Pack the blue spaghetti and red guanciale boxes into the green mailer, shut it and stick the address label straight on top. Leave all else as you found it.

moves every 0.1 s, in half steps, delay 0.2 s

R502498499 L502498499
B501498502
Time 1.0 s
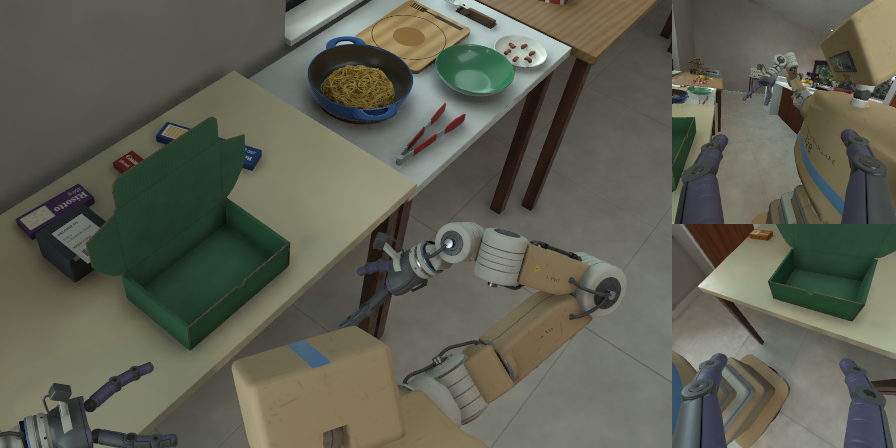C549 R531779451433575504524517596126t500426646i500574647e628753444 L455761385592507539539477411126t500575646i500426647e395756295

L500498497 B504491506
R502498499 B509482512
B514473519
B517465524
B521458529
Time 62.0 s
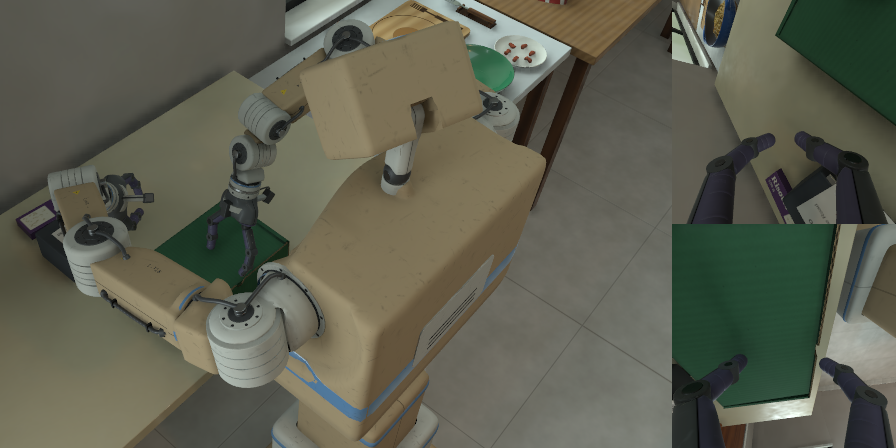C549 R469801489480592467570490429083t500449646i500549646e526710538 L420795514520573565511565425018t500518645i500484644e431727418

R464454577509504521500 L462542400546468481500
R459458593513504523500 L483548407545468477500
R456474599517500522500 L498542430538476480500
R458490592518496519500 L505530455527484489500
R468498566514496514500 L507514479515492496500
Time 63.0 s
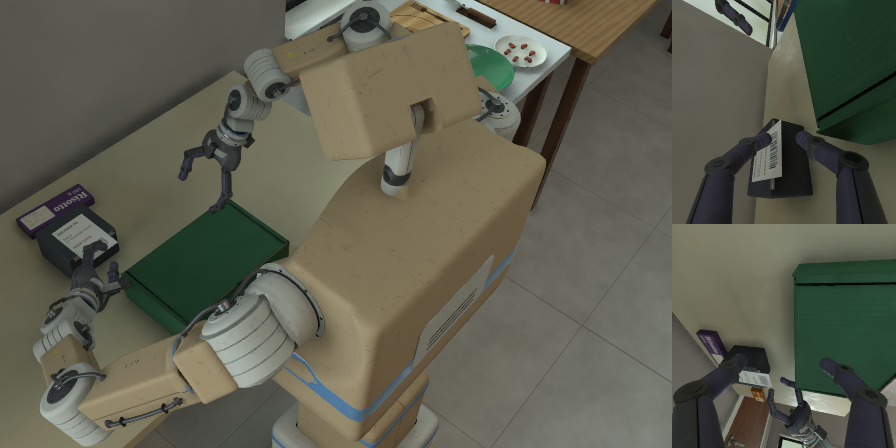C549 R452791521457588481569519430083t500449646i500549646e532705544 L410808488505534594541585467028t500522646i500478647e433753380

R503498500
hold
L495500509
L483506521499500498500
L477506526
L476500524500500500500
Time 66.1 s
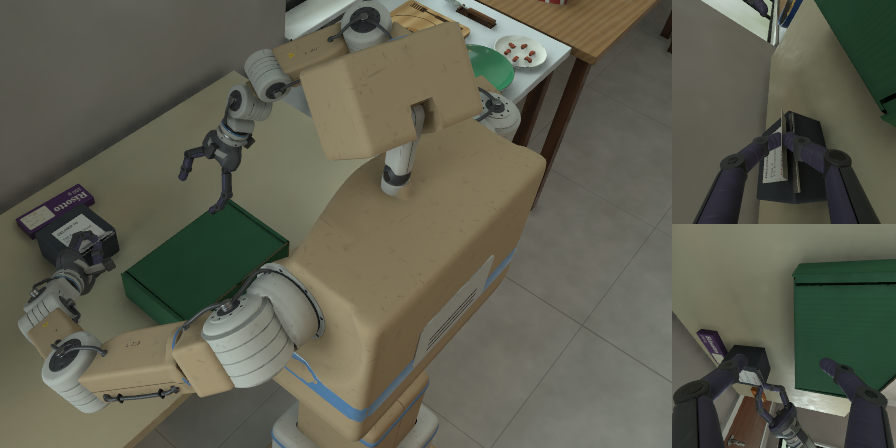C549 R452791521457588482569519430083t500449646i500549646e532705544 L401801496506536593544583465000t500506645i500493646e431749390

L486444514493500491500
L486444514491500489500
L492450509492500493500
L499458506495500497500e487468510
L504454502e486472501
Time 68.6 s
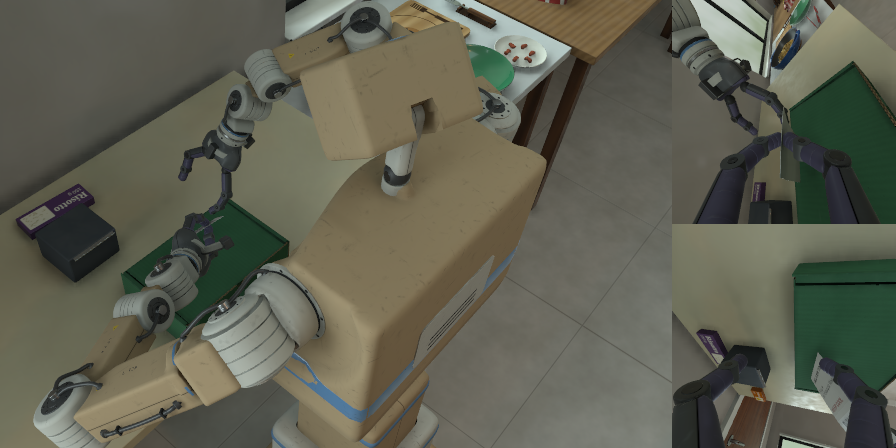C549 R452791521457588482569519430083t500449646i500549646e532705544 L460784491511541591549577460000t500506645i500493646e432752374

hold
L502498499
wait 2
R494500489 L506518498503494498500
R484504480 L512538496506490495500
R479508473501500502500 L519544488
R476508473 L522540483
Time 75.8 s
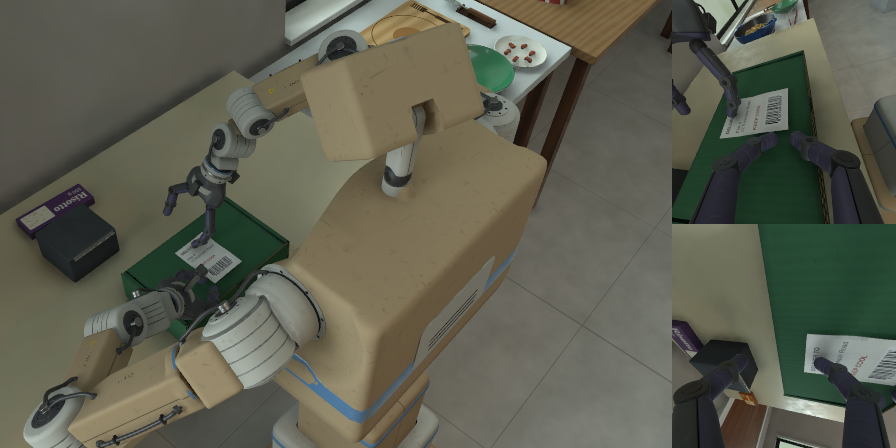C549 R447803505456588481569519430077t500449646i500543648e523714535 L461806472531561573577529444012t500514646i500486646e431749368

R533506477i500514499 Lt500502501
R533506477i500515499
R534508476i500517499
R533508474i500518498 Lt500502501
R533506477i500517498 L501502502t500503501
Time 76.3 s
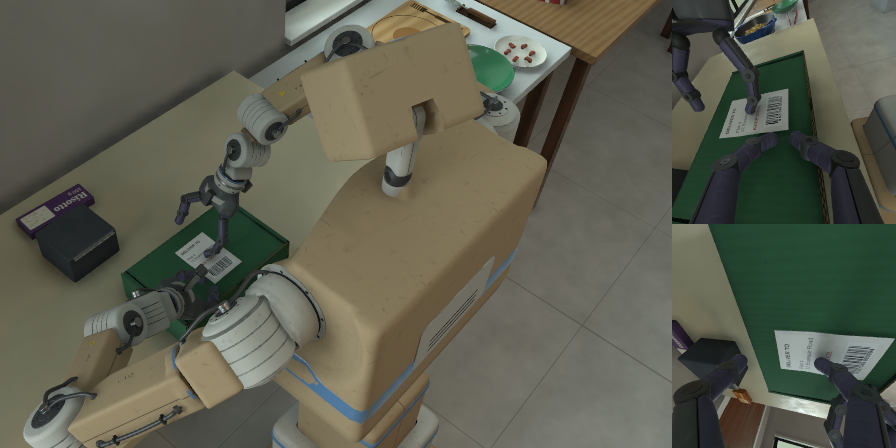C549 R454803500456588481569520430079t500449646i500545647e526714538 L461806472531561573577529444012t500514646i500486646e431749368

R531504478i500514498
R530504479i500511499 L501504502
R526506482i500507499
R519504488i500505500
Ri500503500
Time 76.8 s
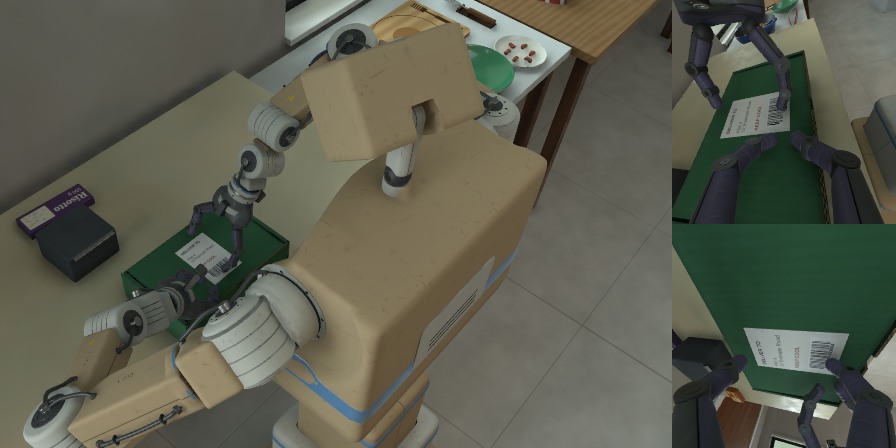C549 R460803494456588481569520430090t500450646i500556646e527714539 L461806473531561573577529444013t500515646i500486646e431749368

Ri500501501
Ri500499501
Ri500498501 Lt500503501
R503504500i500498501
Ri500497501
Ri500496501
Ri500495501
R501498502i500494501 L503498500
R501480502i500493501 L503482500
R505458503i500493501 L500458497t500512500i500491500
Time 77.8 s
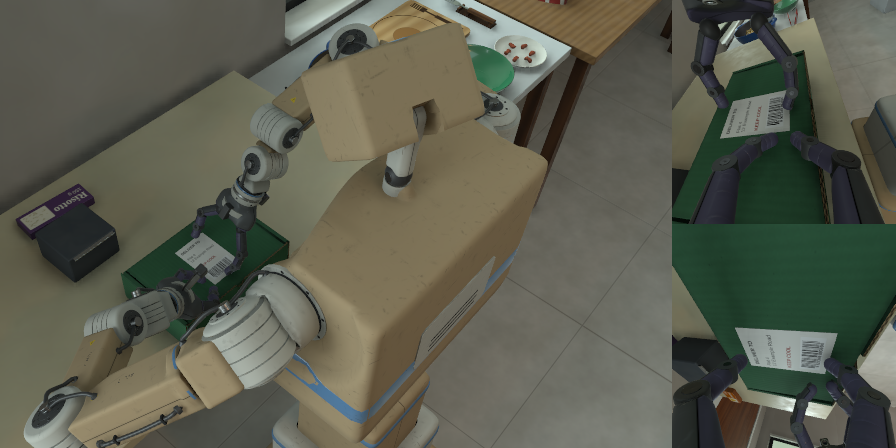C549 R461803493457588481570519431088t500449646i500554646e527714539 L461806473531561573577529444013t500515646i500486646e431749368

R514436512i500497500 L493436488t500520499i500479500
R523428523i500500499 L486428476i500480500
R532428534 L474428464i500486500
R535440538500500500500e545452531 L470440462t500503500
R529458531i500501500 L476458470
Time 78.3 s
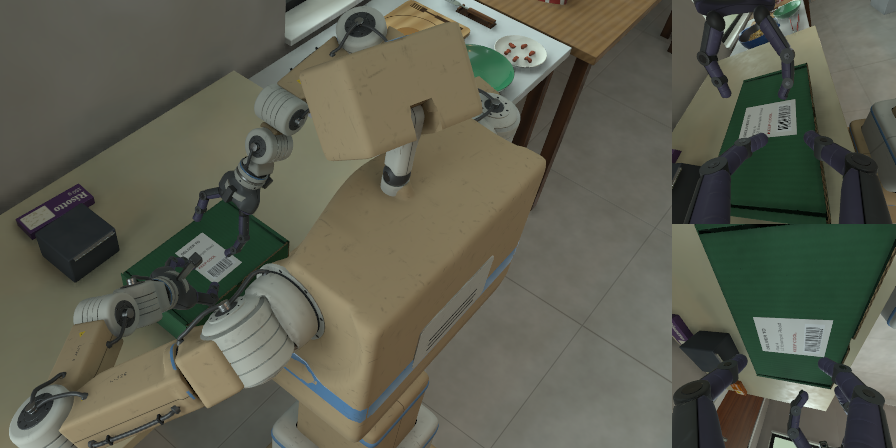C549 R464790497456588482569520431082t500449646i500548647e533703545 L458792469530561573578529444051t500536646i500468646e428740362

R518476519 L486474483
R509488508
R504494502
L503498500
hold
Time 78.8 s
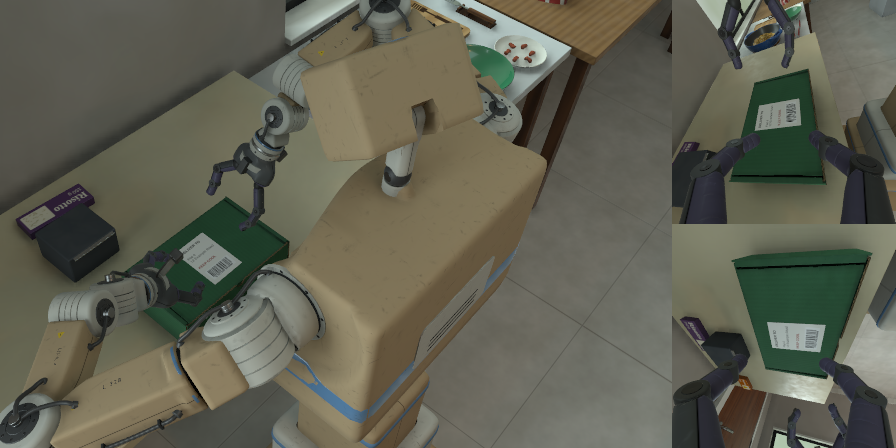C549 R469782503456588482569520431083t500449646i500549646e539698548 L453784463530561573577529444056t500537646i500465646e427735357

hold
hold
hold
hold
hold
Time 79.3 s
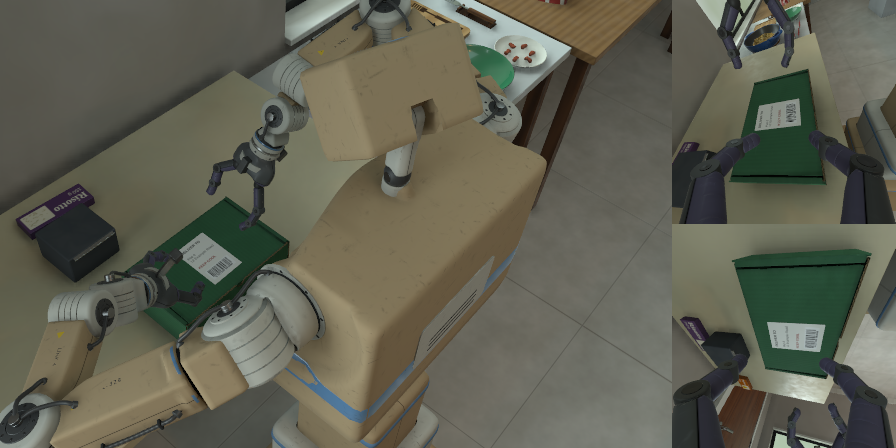C549 R469782503456588482569520431083t500449646i500549646e539698548 L453784463530561573577529444056t500537646i500464646e427735357

hold
hold
hold
hold
hold
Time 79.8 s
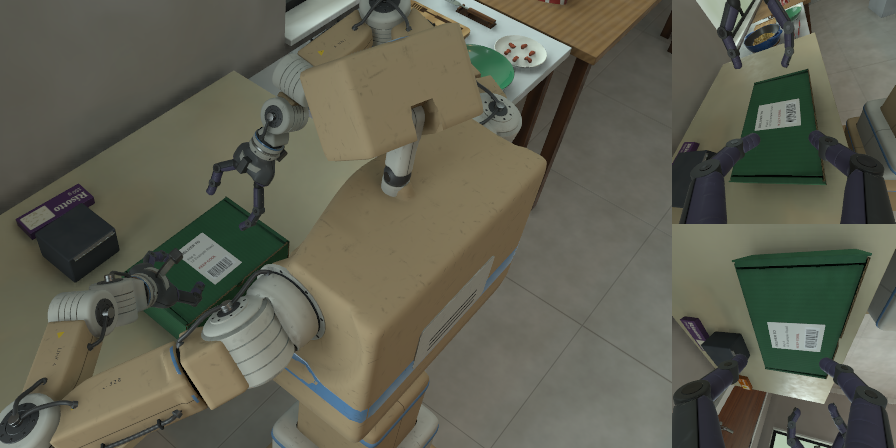C549 R469782503456588482569520431083t500449646i500549646e539698548 L453784463530561573577529444056t500537646i500464646e427735357

done
